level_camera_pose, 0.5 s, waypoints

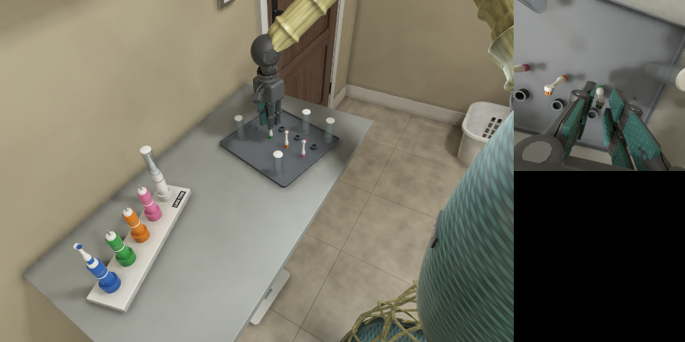R -3 640 838, 0 100 0, -71 0 71, 22. Base. Camera 724, -5 72 69, 100 7 0
R499660459500600500429500571022 B500500500

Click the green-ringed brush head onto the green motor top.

R499674460500600500430500571022
